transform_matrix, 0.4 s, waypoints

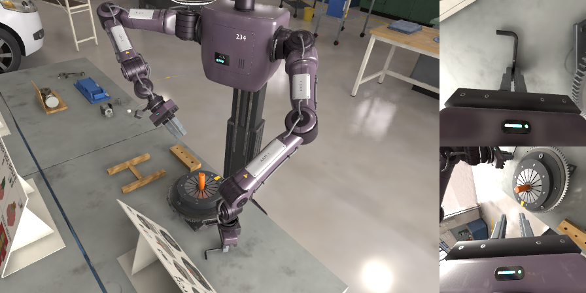R 357 -83 286, 1 74 -67, -1 -67 -74, 26. L 530 206 13, 0 0 -100, -77 -63 0, 6. Base. Camera 1138 446 951, -72 -34 -61, -46 89 5
right matrix: 1.000 -0.013 0.011 0.357 -0.017 -0.674 0.739 -0.083 -0.002 -0.739 -0.674 0.286; gripper: 0.026
left matrix: 0.632 -0.775 0.001 0.530 -0.775 -0.632 -0.003 0.206 0.003 0.001 -1.000 0.013; gripper: 0.006
base: 0.000 0.000 0.000

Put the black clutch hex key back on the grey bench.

right matrix: 1.000 -0.013 0.011 0.357 -0.017 -0.675 0.738 -0.083 -0.002 -0.738 -0.675 0.286
left matrix: 0.632 -0.775 0.002 0.530 -0.775 -0.632 -0.004 0.207 0.005 0.001 -1.000 0.014; gripper: 0.028
